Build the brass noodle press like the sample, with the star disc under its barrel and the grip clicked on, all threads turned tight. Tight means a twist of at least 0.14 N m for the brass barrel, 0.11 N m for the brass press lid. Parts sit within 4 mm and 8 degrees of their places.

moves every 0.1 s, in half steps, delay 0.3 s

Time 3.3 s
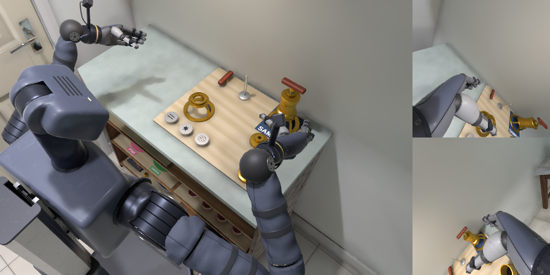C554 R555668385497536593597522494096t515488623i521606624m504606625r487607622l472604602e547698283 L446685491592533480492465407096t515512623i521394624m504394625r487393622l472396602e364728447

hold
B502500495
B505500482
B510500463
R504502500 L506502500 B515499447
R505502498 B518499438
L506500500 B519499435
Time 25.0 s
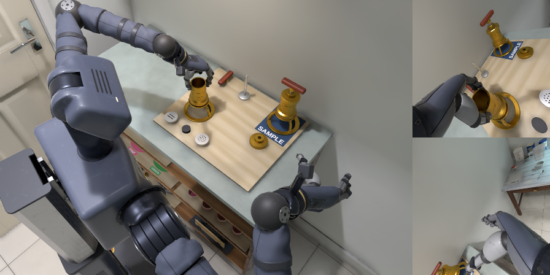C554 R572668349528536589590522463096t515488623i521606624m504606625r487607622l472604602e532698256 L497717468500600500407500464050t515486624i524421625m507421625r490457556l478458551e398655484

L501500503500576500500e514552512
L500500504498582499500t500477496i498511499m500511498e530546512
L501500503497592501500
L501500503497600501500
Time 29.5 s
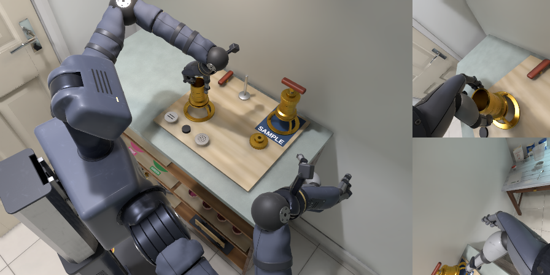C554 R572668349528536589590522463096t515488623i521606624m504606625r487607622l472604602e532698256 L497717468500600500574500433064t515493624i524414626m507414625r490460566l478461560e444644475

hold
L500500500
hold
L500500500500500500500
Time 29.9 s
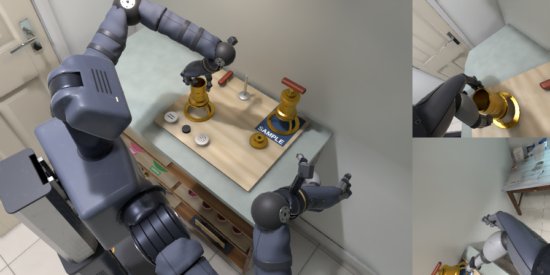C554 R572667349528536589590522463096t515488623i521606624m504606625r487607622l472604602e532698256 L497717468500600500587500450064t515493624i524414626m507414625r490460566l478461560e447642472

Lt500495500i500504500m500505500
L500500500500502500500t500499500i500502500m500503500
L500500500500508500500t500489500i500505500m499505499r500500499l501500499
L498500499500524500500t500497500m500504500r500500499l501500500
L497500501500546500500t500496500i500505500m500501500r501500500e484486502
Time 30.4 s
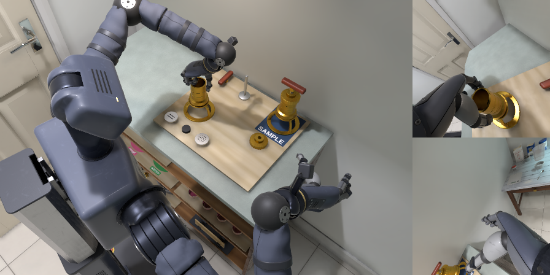C554 R572668349528536589590522463096t515488623i521606624m504606625r487607622l472604602e532698256 L497717468500600500587500450059t515490624i524416626m507416625r490460566l478461560e448642472

L499498502500574500500t500491499m500504500r500500499
L500500500500598500500t501475496i499511499m500511498r500500497l500499498
L500500500500608500500t503462489i499518497m499518495l500500497e436488519
L500500500500610500500t503463489i499519497r500500497l501500497
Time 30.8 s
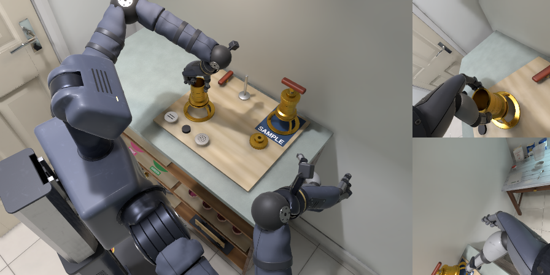C554 R572668349528536589590522463096t515488623i521606624m504606625r487607622l472604602e532698256 L497717468500600500576500435054t515487625i524418626m506419625r490460566l479461559e446641473

L500500500500612500500i499520496m500519494r500500497l501500498
L502498501498612499500t503466491i498519497m500518496r500500497l501499498e391540539
L502498501499610497500t503470492i499517497m500516496r500500497l500500498
L500498500501608498500t503474494i499514498m500514497r500500497l500500498
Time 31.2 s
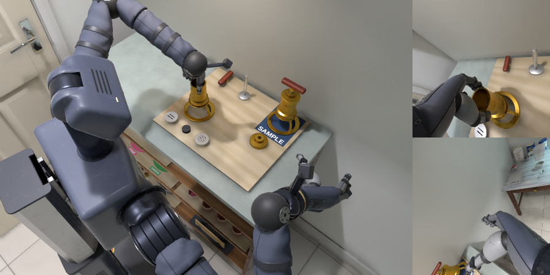C554 R572668349528536589590522463096t515488623i521606624m504606625r487607622l472604602e532698256 L497717468500600500510500401050t515484624i524419626m506420625r490460563l479461557e433639476

L501498498503602499500t503478496i499511499m500511498l500500498e400544512
L503498499500596500500t503483497i499509499m500509498r500499498l500499498
L503498499500590500500t503485498i499508500m500508499e439528500
L501500498500582500500i500508499r499499499l500499499
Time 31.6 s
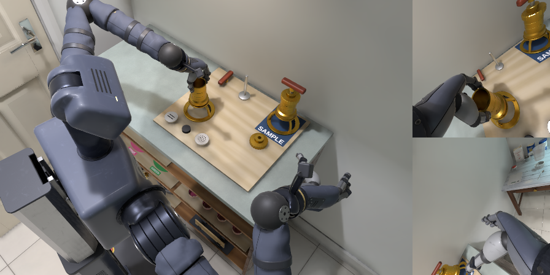C554 R572667350528536589590522463096t515488623i521606624m504606625r487607622l472604602e532698256 L497717468500600500428500431050t514485624i524419625m506420625r491460559l479461554e409648483

L501498498501578498500t502480497i499510499m500509498r499499499l500499499
L502498496499576497500t502475495i499512498m500511497e487534505
L502498496500578500500t502474495m500511497r500498499l500499499e506548511
L501498498500580500500e521552513
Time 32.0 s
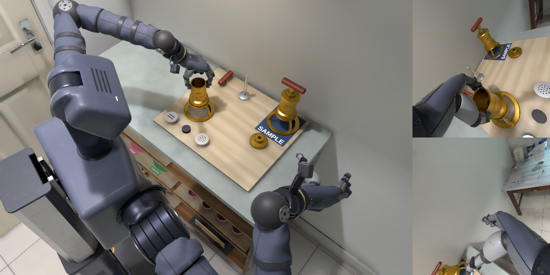C554 R572667350528536589590522463096t515488623i521606624m504606625r487607622l472604602e532698256 L497717468499600500401499487051t515486625i523420626m506420625r490459557l479459552e396655484

L501498498500586500500e538552514
L499498497500596500500
L499498497500604500500
L501498498501610498500
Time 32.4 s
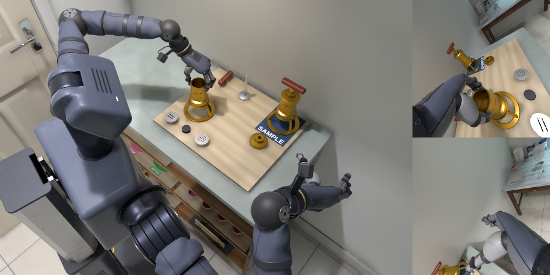C554 R572667350528536589590522463096t515488623i521606624m504606625r487607622l472604602e532698256 L497717468500600500407500536050t515486624i523420625m506421625r490457556l478458551e397664486

L499498497501612498500
L499498497500610500500e603498493
L499498497499594502500e585484488
L499496497500572500500
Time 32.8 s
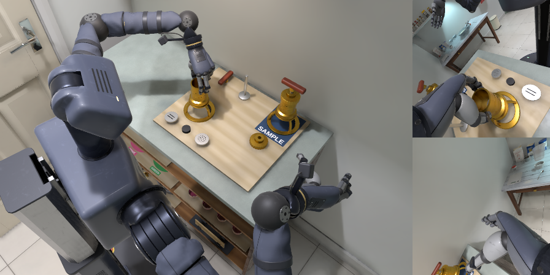C554 R572668350528536589590522463096t515488623i521606624m504606625r487607622l472604602e532698256 L497717468500600500466500594050t515485625i523420625m506420625r490457556l478458551e412670488

L499496497502544501500
L498496499502518501500
hold
hold
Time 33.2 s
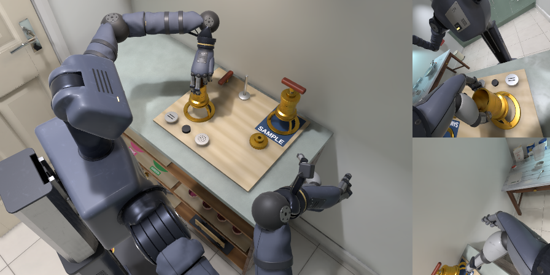C554 R572668350528536589590522463096t515488623i521606624m504606625r487607622l472604602e532698256 L497717468501600499523501597050t515486625i523420625m506421625r490457556l478458551e429669486

hold
L498496499500500500500
L497496501
L497494501
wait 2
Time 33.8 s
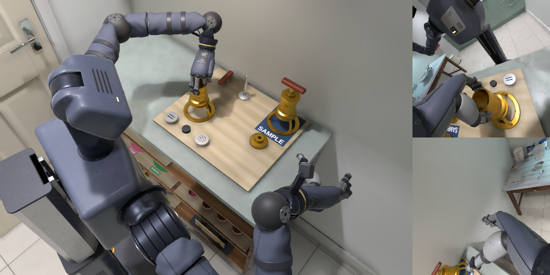C554 R572668349528536589590522463096t515488623i521606624m504606625r487607622l472604602e532698256 L497717468500600500531500595050t515485625i523420625m506420625r490457556l478458551e431669485

L497494501500498500500t501484497i500508499m500508498
L498494499500494500500t500496500i500502500m500502500
L498494499500482500500t500501500i500499500m500499500
L498496499500464500500t501502500i500498500m500498500
L498498499500432500500t501503500i500497500m500497500e440496509
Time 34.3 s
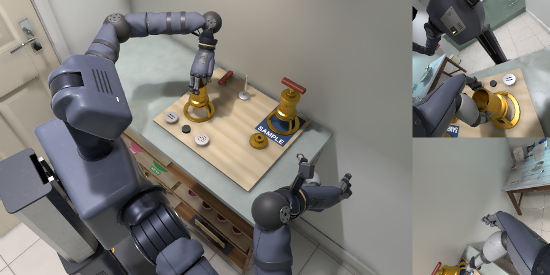C554 R572668349528536589590522463096t515488623i521606624m504606625r487607622l472604602e532698256 L497717468500600500530500595051t515485624i523419625m506420625r490457556l478458551e431669485

L498500499500404500500t501506500i500495500m500495500r500500501l500500501
L497500501500390500500i500497500m500496500r500502504l500502504
L497500501498388499500t500503500r500501503l500501503e396494500
L500500500499392497500r500502506l501502505
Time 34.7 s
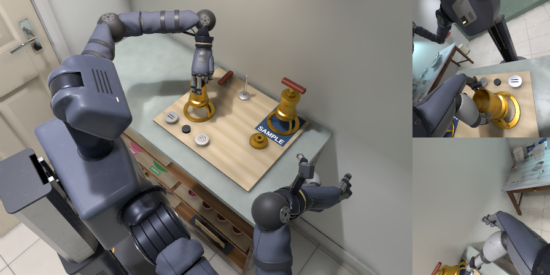C554 R572668349528536589590522463096t515488623i521606624m504606625r487607622l472604602e532698256 L497716468500600500502500600056t515489625i524417625m506417625r490457556l478458551e424668487

L501500498501398498500l500500503e424482490
L501500498500406500500t500499500r500500504l500500503
L499500497498414499500m501500500r500500502l500500502
L499502497498418499500r500500502
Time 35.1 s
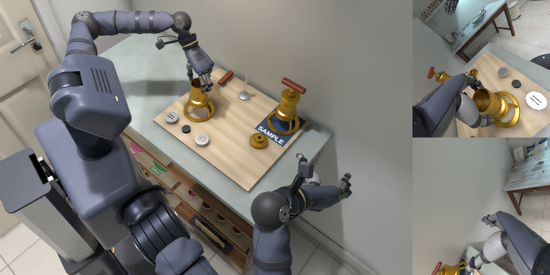C554 R572667350528536589590522463096t515488623i521606624m504606625r487607622l472604602e532698256 L497716468500600500430500571064t515493625i524414625m506414625r490459560l478460555e404667487

L500500500500420500500
L502500501500420500500r500500501l501500501e507478499
L503500499500418500500r500500501
L503498499500412500500e544470503
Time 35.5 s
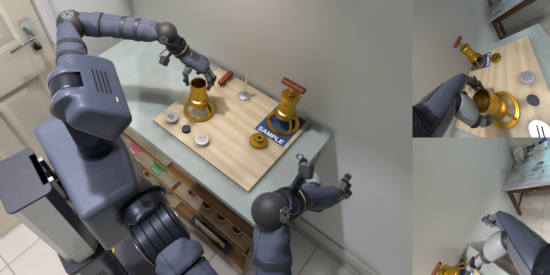C554 R572668349528536589590522463096t515488623i521606624m504606625r487607622l472604602e532698256 L497717468500600500401500514064t515493625i524414625m506414625r490460565l478460558e394665485

L502498501500406500500l500501501
L499500502500400500500
L500502500500392500500e606464495
L502500501502388501500
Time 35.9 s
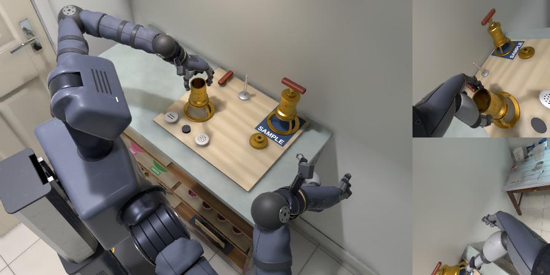C554 R572667349528536589590522463096t515488623i521606624m504606625r487607622l472604602e532698256 L497716468500600500411500455064t515493625i524414625m507414625r490460566l479460559e399660485

L502498501501386503500e620472479
L501502498499386502500e610470470
L499502497499386502500e599460461
L498500499499386502500e585450453
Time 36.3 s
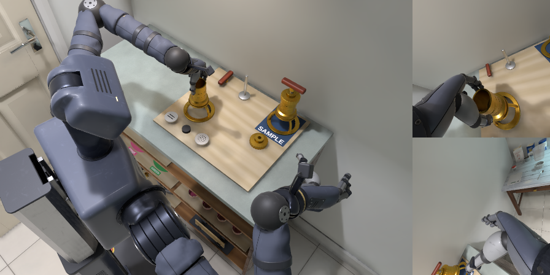C554 R572668349528536589590522463096t515488623i521606624m504606625r487607622l472604602e532698256 L497716468501600500468500405064t515493625i524414625m507414625r490460566l479461560e419653485

L500498500499386502500e571460456
L501496498499408502500e550470464
L502498496500440500500
L501500498500470500500
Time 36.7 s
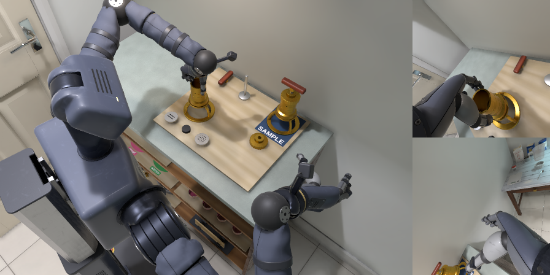C554 R572668349528536589590522463096t515488623i521606624m504606625r487607622l472604602e532698256 L497717468501600500549500413064t515493625i524414625m507414625r490460566l479461560e440645477

hold
L499500502500498500500
hold
Lt500499500i500502500m500502500
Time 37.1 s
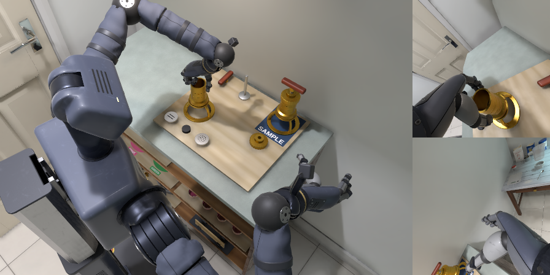C554 R572668349528536589590522463096t515488623i521606624m504606625r487607622l472604602e532698256 L497716468500600500584500446064t515493625i524414625m507414625r490460566l479461560e447642472

L498500499500502500500t500491500i500510500m500510500
L498500499498504499500t500489500i500512500m500512500
L500498500498508499500t500489500i500511500m500511500
L502498501500512500500t500492499i499504500m499504499r500500499l500500499
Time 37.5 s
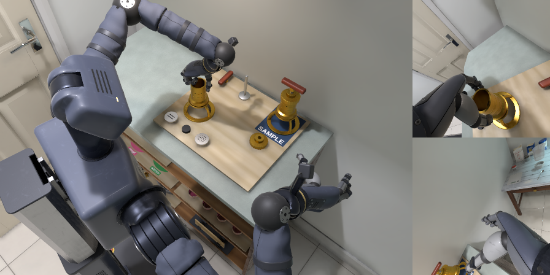C554 R572668349528536589590522463096t515488623i521606624m504606625r487607622l472604602e532698256 L497716468500600500585500447062t515492625i524415625m507415625r490460566l479461560e447642472

L503506499500520500500t501477496i499510499m499510497r500500497l501500498
L503512499500532500500t503463490i498517496m499516494l501500497e494494500
L501514498500556500500t503462489i498519496m500518494r500500497e481490505
L500512500500584500500t503461489i498523496m500521494r500500497l501500497e462490512
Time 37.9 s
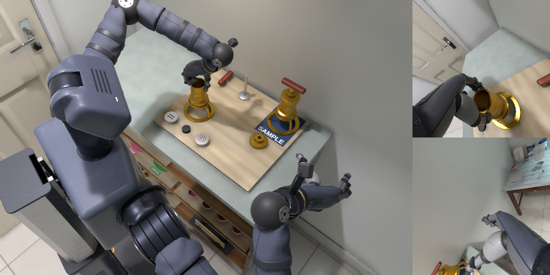C554 R572667349528536589590522463096t515488623i521606624m504606625r487607622l472604602e532698256 L497716468500600500581500441052t515488625i524421626m506421626r490460566l478461559e446642473

L499512502498602499500t503462489i498523495r500500497e444492520
L499512502498608499500r500500497l501499498e427496524
L500512500499608502500r500500497l500500498e416522534
L503512499499608502500e402542541
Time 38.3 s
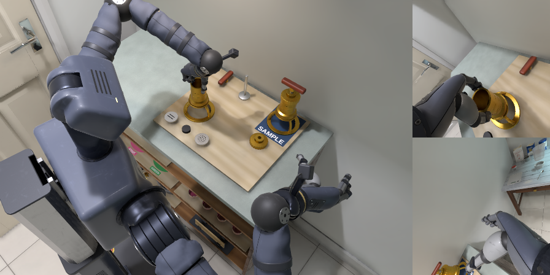C554 R572667349528536589590522463096t515488623i521606624m504606625r487607622l472604602e532698256 L497717468500600500545500411050t515485624i523420625m506421625r490460562l479461556e442640473

L501512498500608500500i499522496r500499498l500500498e392544535
L501512498498610499500e389554527
L501510498499606502500e390566523
L501510498500602500500t506461489r499499499l500499499e406560513
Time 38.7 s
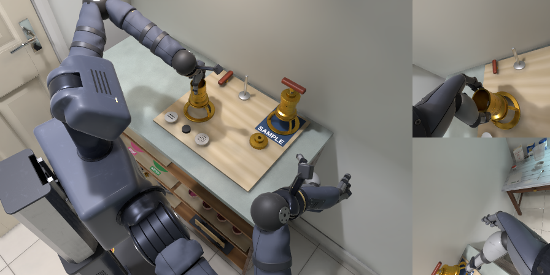C554 R572667349528536589590522463096t515488623i521606624m504606625r487607622l472604602e532698256 L497717468500600500468500405050t513486624i523421625m506421625r491460559l479461553e424642480

L501510498500594500500e429542503
L499510497498586499500e449526498
L499510497498580499500t506460488r500499499l500499499
L501510498500576500500
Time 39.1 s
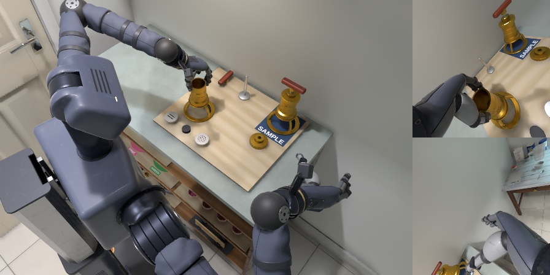C554 R572667349528536589590522463096t515488623i521606624m504606625r487607622l472604602e532698256 L497717468500600500412500453049t513486624i524422625m506422625r490459557l479460552e402653484

L501510498500574500500e499540508
L499510497498574499500e511552511
L499510497497582501500e525554513
L499510497499590502500e545540512
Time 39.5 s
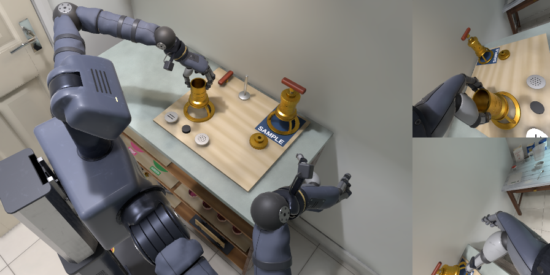C554 R572667349528536589590522463096t515488623i521606624m504606625r487607622l472604602e532698256 L497717468500600501400500502049t514486624i524422625m506422625r490458556l478459551e395658484

L499510497499596502500
L499510497499602502500
L499510497497608501500
L496510498497610501500e600508499
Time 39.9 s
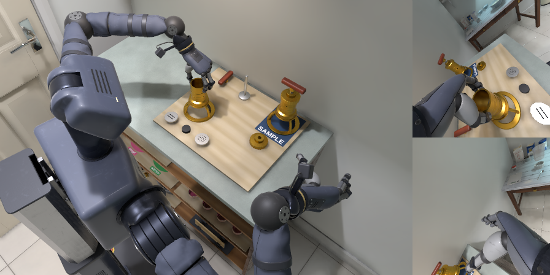C554 R572668349528536589590522463096t515488623i521606624m504606625r487607622l472604602e532698256 L497717468500600501418500557049t514487624i524422625m506422625r490458556l478459551e400667487

L496510498499598502500i498521496m500517495r500499499l500499500e587500493
L498510499499576502500t497460488e571498491
L498510499499550502500t494460488
L499508502499524502500
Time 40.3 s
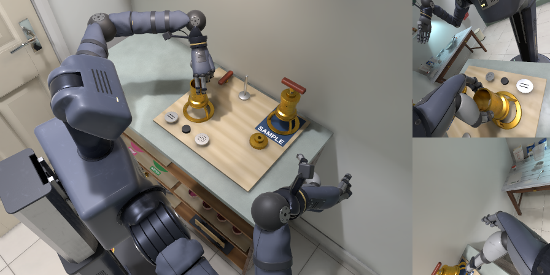C554 R572668349528536589590522463096t515488623i521606624m504606625r487607622l472604602e532698256 L497717468501600500489500599049t522486624i524421625m505424625r490458556l478459551e418669487

Lt492460488m501516495
hold
L497510501500502500500
hold
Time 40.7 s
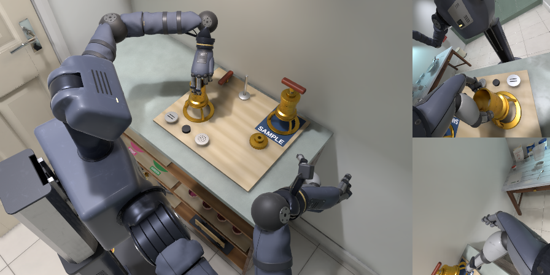C554 R572668349528536589590522463096t515488623i521606624m504606625r487607622l472604602e532698256 L497717468500600500518500598049t520486624i523421625m505423625r490457555l478458551e428669486

Lt494461488m501517495
L497508501t496479497i500511499m501509498
L497504501t501500500i500501500m500501500
L496500500t500501500i500498500m500499500
L495496502t500502500i500497500m500497500
L495486502t499502500i500496500m500496500
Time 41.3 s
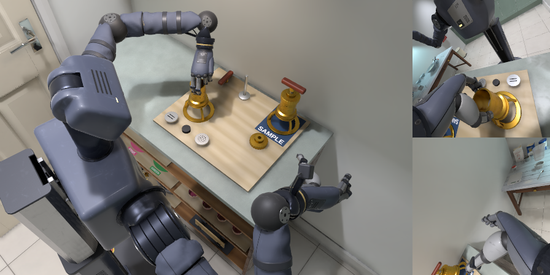C554 R572667349528536589590522463096t515488623i521606624m504606625r487607622l472604602e532698256 L497717467501600500518500598050t519487624i523421626m506423625r490457555l478458551e428669486

L496474500t499507500i500493500m500493500r500501502l500501501
L498466499t497506500m501492500r500504503l501503503
L501464498t497503500i500498500m501496500r500502506l500501504
L503472499t497499500r500501504l500501503
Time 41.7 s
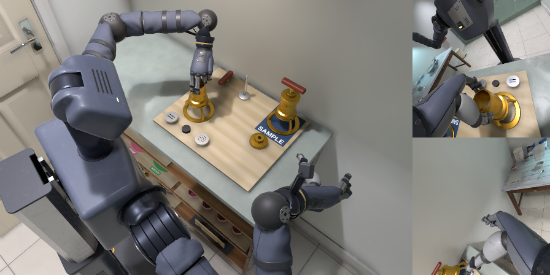C554 R572668349528536589590522463096t515488623i521606624m504606625r487607622l472604602e532698256 L497716468500600500519500598056t520490625i523417626m505419625r490457555l478458551e427668486

Li501501500r500500503l501501505
Lr500500502
Lr500500502l501500504
Lr500500502l500500502
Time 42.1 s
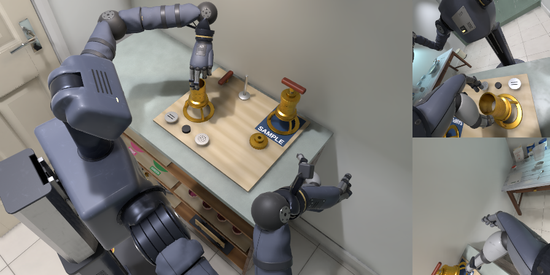C554 R572667349528536589590522463096t515488623i521606624m504606625r487607622l472604602e532698256 L496709467501600500519500598067t516495625i523413626m506413625r490460561l478460555e428666486

Lr500500502
Lr500500502
L500502500r500500502
L500504500
hold
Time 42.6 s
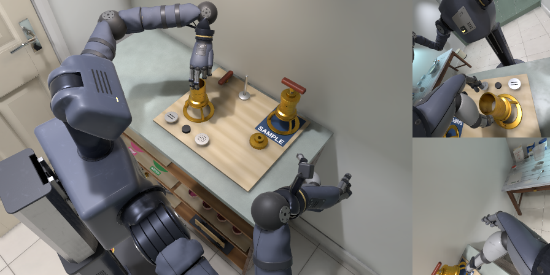C554 R572668349528536589590522463096t515488623i521606624m504606625r487607622l472604602e532698256 L496709468500600500519500598065t516494625i524413626m506413625r490460565l479461559e428666486

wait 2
Lt499500500
Lt499503500i498496500m499510497
Lt499510500i495489500m499527486
Lt500515499i494486499m499536467
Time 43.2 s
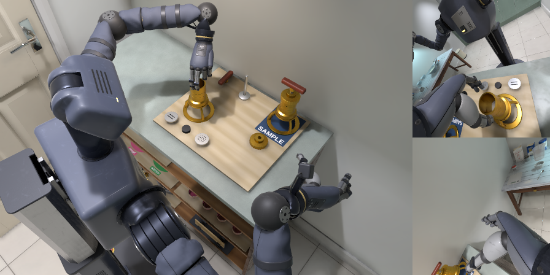C554 R572668349528536589590522463096t515488623i521606624m504606625r487607622l472604602e532698256 L497709468500600500519500598065t516494625i524413626m506413625r490460566l479461560e428666486

Lt500515498i493487498m501529458
Li496492498m501515470
Lm501505484
Lm500502493
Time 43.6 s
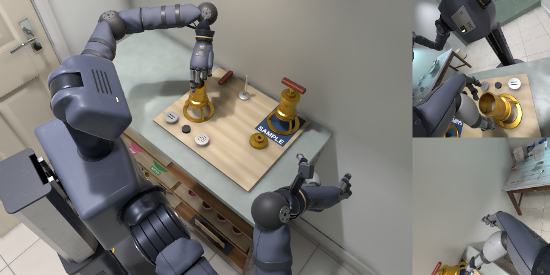C554 R572668349528536589590522463096t515488623i521606624m504606625r487607622l472604602e532698256 L497709468500600500519500598066t515503625i519402626m505442608r490460566l479461560e428666486

Lm500500496
Lt500498501i499501500
L502496501501496503500t500485502i499509501
L504490500500488504500t501483502i500512501
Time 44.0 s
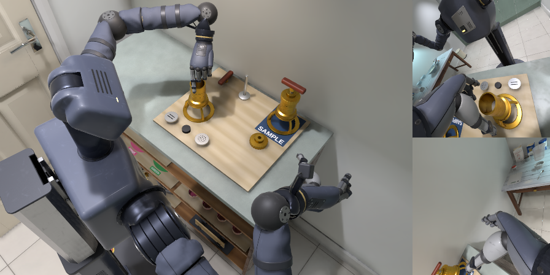C554 R572668349528536589590522463096t515488623i521606624m504606625r487607622l472604602e532698256 L497709468500600500519500598071t515512623i516396624m506457576r490460566l479461560e428666486

L510486502501480509500t500487500
L517484507502472512500t500492499i500504498
L522486509501468513500t500489500i500507499e513486495
L525490508498466514500t500487500i500510500e518486494
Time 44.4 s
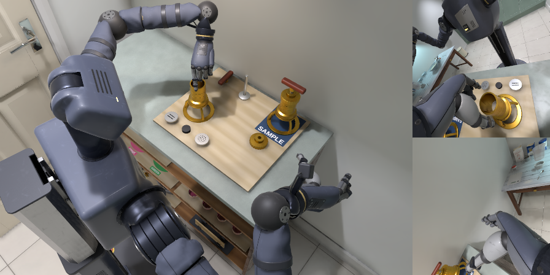C554 R572668349528536589590522463096t515488623i521606624m504606625r487607622l472604602e532698256 L497708468498600500513500599050t515497625i515409627m506456574r490460566l479461560e428666486

L527494509498466514500t500488500i500512500
L528496512498466514500i500511500
L528496512498464514500i500506499m500500499r500500499
L528498512496464514500t501483496i502518496m500500497r500500497l500499498
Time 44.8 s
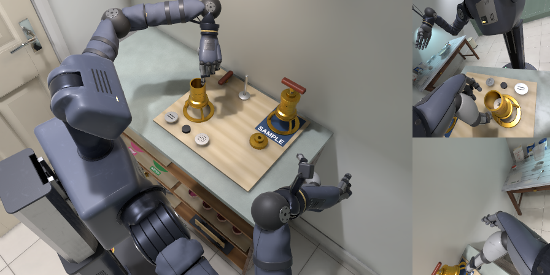C554 R572667349528536589590522463096t515488623i521606624m504606625r487607622l472604602e532698256 L501705469487599498489501599032t515484625i515418626m506456574r490460566l479461560e431663485

L527500513495466513500t500499500i500504500m500501500r499500500l501500500
L527502513495466513500t501489498i501513498m500500499r500500499l500500499
L528502512495466511500t500508502i499493502m500500502r500500502l500500501
L527502513494466510500e513498495
